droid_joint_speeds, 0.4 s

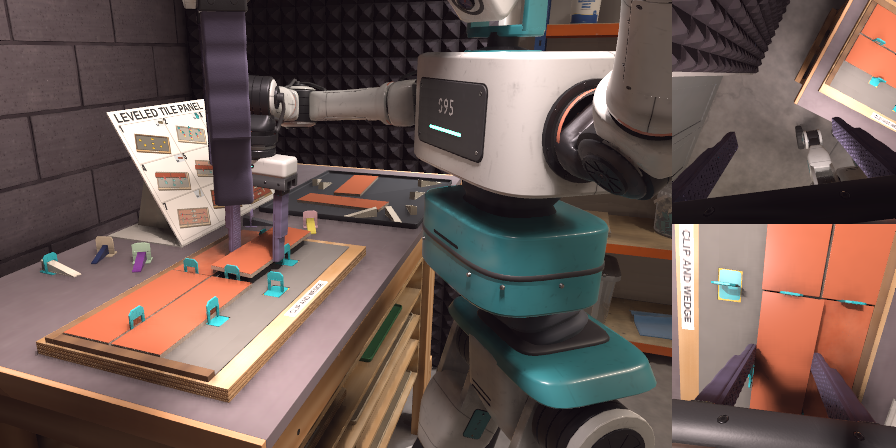R joints 83 47 -78 119 -94 100 17, 400 -189 953, 5 -4 -100, 81 -59 6, 75. L joints 140 41 -116 82 125 -103 37, 458 267 1192, 0 0 -100, 0 -100 0, 128. Torso joints 365. Base. Camera 475 686 1277, -23 -92 -31, -97 24 -1

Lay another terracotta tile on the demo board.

[-0.04, 0.00, -0.03, 0.01, -0.05, -0.04, -0.01, 0.49, 0.00, 0.00, 0.00, 0.00, 0.00, 0.00, 0.00, 0.00, 0.000, 0.000, 0.000, 0.000]
